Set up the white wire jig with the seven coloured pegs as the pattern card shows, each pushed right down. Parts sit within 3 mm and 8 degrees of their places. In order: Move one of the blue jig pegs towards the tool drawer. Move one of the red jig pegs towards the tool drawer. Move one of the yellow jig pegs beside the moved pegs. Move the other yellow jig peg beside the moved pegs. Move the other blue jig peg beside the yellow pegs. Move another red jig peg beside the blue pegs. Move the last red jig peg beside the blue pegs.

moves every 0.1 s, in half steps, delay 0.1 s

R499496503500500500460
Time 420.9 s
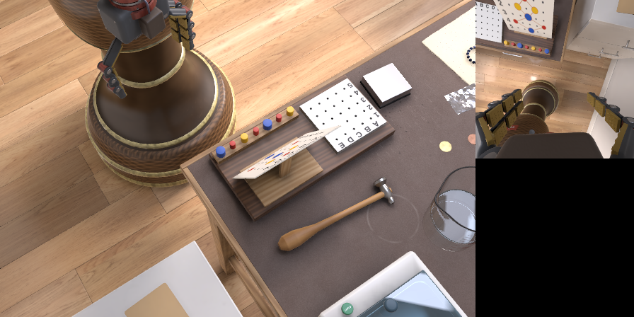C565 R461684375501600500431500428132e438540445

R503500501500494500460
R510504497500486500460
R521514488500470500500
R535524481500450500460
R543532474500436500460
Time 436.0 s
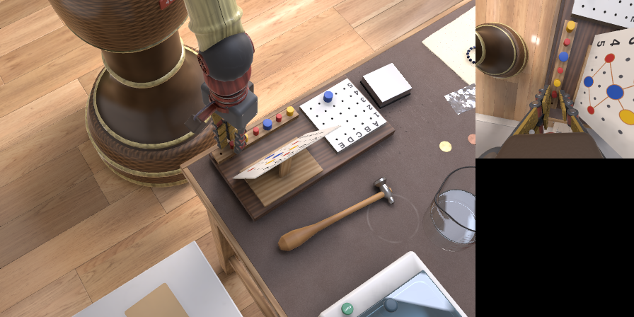C565 R494730363500600500574500433019e465574415

hold
R499498503
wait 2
R498488501500500500497
R501476502
R508460502
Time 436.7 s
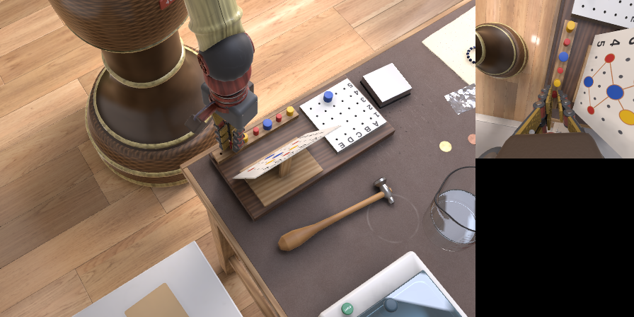C565 R494729363500600500574500433010e465572416

R521454509
R553460517
R583472527
R604486532
R610494533
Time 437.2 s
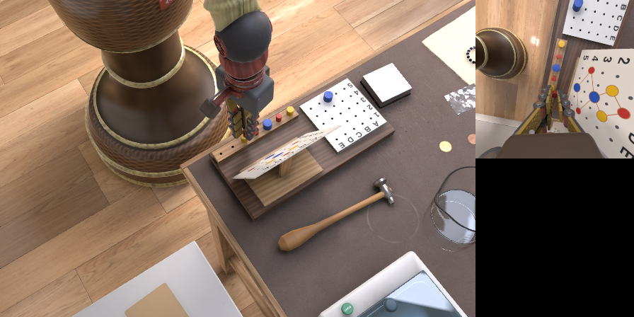C565 R506721367500600500574500433009e471569422

R610498533
R610498531
R611496524
R612498516
R608498502
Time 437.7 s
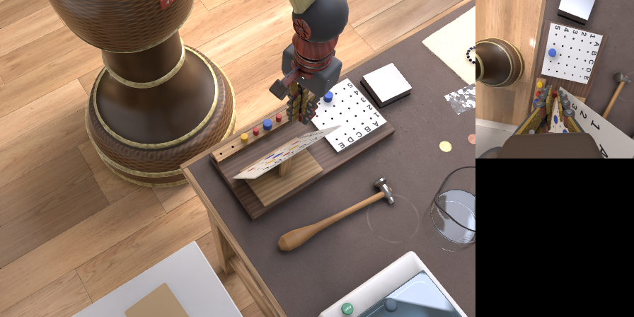C565 R531721374499600500574500433009e483573426

R600500491
R579506486
R555514488
R530516493
R511516496
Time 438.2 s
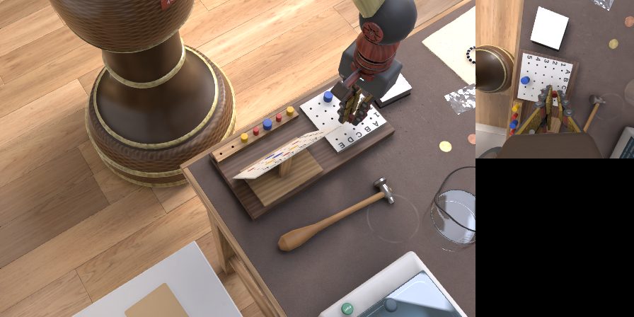C565 R554723373499600500574501433009e495584426

R500514500
R496512500
hold
hold
hold
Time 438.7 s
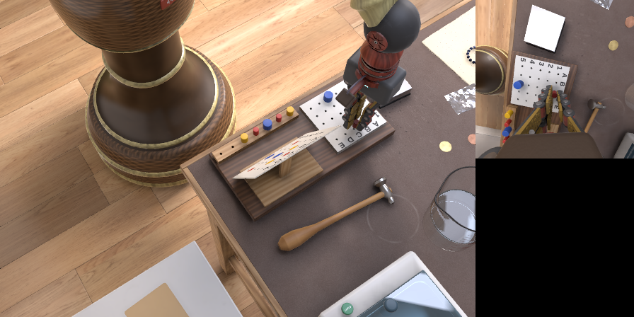C565 R556726373500600500574500433009e496587425

hold
hold
hold
hold
R496496500
hold
hold
R497496499
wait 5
R499498503
R499502503
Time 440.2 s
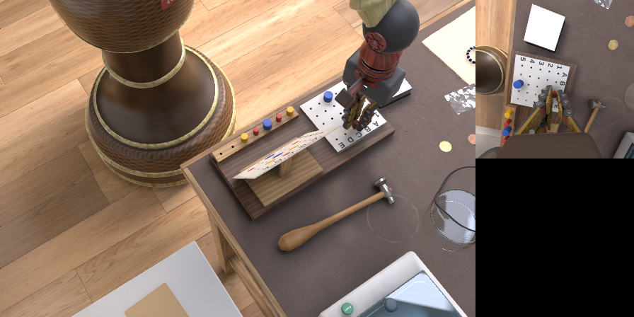C565 R556726373500600500574500433009e496587425

R499506503
R498508501
R498508501
R496510502
R496510502
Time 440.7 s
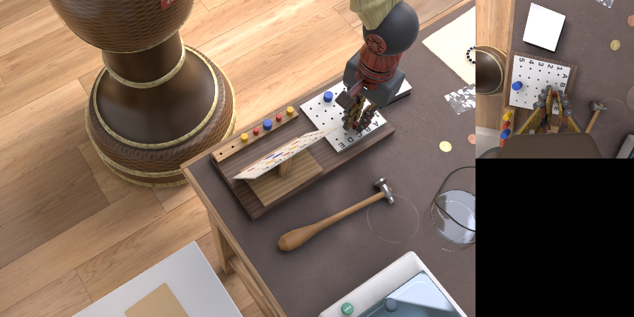C565 R556729373500600500574500433009e497589424

R496508502
R497502499
hold
hold
R498502501500500500507
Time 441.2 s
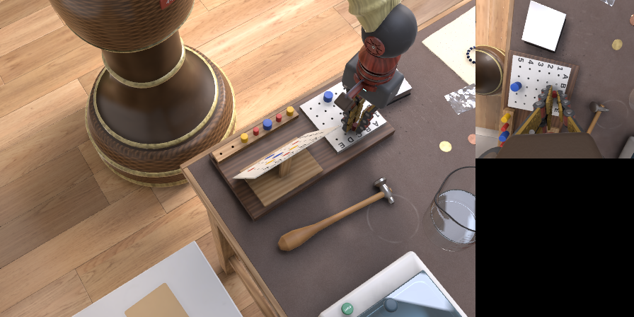C565 R556730373500600500574500433009e497589424

hold
hold
hold
hold
hold
R496496500
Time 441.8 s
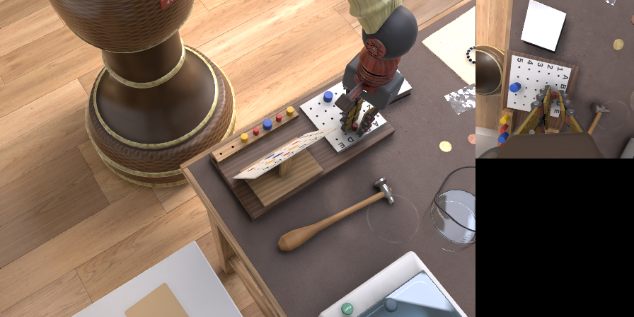C565 R556731373500600500574500433016e498590424

hold
R496488500
R496476500
R482464505500502500506
R456460515
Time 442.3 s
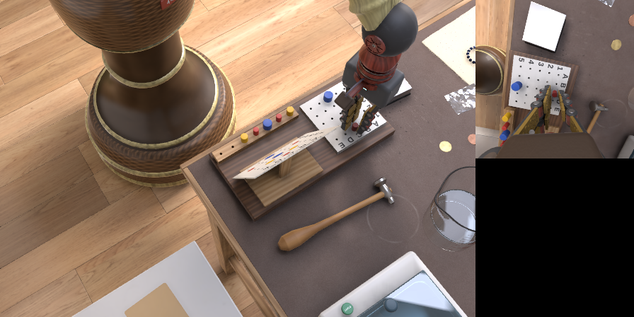C565 R555727374500600500574500433016e496587425

R427468522500502500500
R405482522500502500500
R392494516500504500500
R387498502500504500500
R387498489501506502500
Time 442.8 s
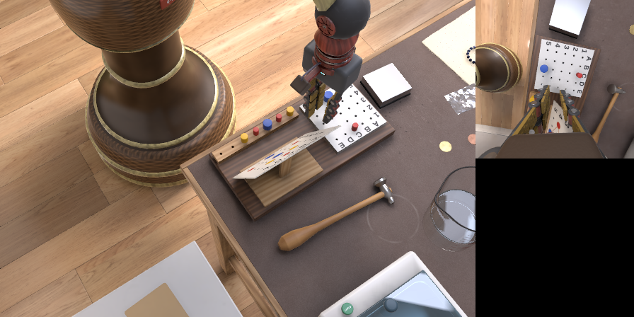C565 R535723377501600499572499431022e487576427

R390498478501506502500
R394496469501506502500
R396498468501504502500
R408498469501504502500
R425498475500504500500
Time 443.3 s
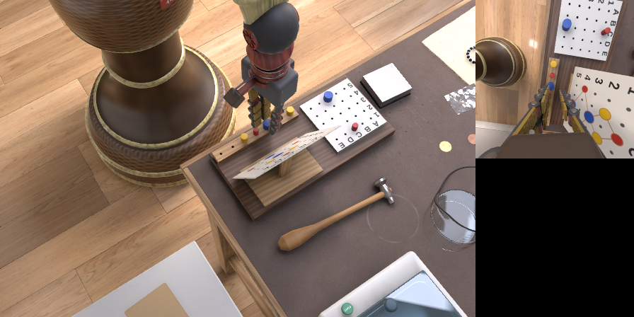C565 R509724370500600500569500428022e473571422

R448500485
R471504493
R490506499499500503500
R498502501
hold
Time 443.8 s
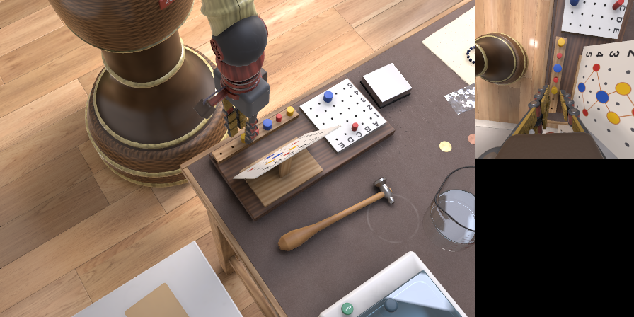C565 R499725367500600500568500427022e467570419

hold
R498496501
hold
hold
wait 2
R499496503
